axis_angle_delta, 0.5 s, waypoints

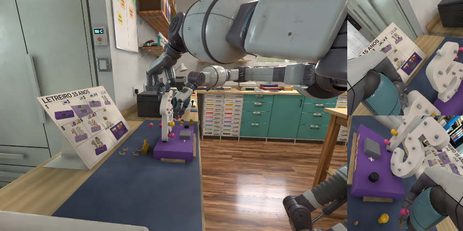R 774 -212 94, 23 -1 -97, 56 82 12, 4, tips 21 40 153, 24 76 155, 9 54 82. L 818 71 249, 1 0 -100, -91 42 -1, 0, tips 30 -54 100, 26 -60 154, 8 -55 93. Base. Camera 683 716 354, 12 -96 -27, -99 -13 0

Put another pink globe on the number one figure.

right position: -3.8 11.9 3.9; rotation: -0.35 -0.86 0.37 38.2; gripper: 0.0; thumb: 0.2 1.2 -0.4; index: 0.2 -1.1 -0.3; middle: 0.0 0.2 -0.4
left position: 0.1 0.0 -0.1; thumb: 0.0 -0.1 0.0; index: 0.0 0.1 0.0; middle: 0.0 0.0 0.0
base: 0.0 0.0 0.0
